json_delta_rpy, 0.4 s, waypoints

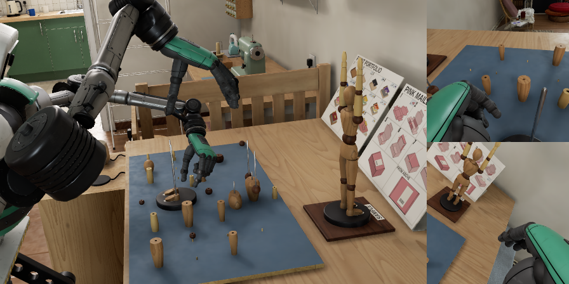R 488 -94 421, 0 0 -100, 100 0 0, 96, tips 15 -12 123, 21 106 124, 4 106 125, -13 107 122, -28 104 102. L 481 279 90, -43 -29 -85, -54 84 -2, 22, tips 15 -21 124, 15 -73 126, 7 -44 74, -10 -40 66, -21 -39 60. Base. Camera 391 -965 679, 12 93 -36, 98 -16 -7

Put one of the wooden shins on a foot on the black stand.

{"right": {"position": {"x": 0.0, "y": -0.2, "z": -0.1}}, "left": {"position": {"x": 39.5, "y": -57.4, "z": 10.6}, "rotation": {"roll": 2.2, "pitch": -3.0, "yaw": 25.5}, "thumb": {"thumb_x": 0.2, "thumb_y": -0.3, "thumb_z": 0.8}, "index": {"index_x": -0.2, "index_y": 0.1, "index_z": 0.0}, "middle": {"middle_x": 0.0, "middle_y": 0.0, "middle_z": 0.1}, "ring": {"ring_x": 0.0, "ring_y": 0.1, "ring_z": 0.0}, "little": {"little_x": 0.2, "little_y": 0.0, "little_z": 0.1}}, "base": {"forward": 0.1, "left": -0.1, "turn_left": 0.0}}
